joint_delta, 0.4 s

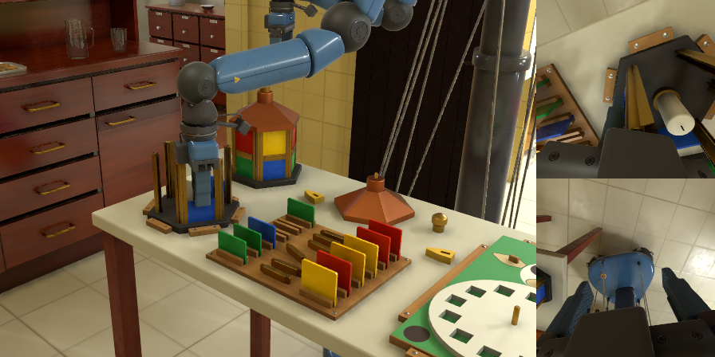R joints -17 7 107 0 -114 17, 449 -105 205, 0 0 -100, 0 -100 0, 94. L joints 45 20 63 0 -82 -9, 408 549 55, 0 0 -100, 60 -80 0, 10. Torso joints 830. Base. Camera -33 1514 526, 28 -88 -38, -95 -31 1

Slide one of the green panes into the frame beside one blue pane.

R500500501500500500500 L501495531500474499510 B500500500
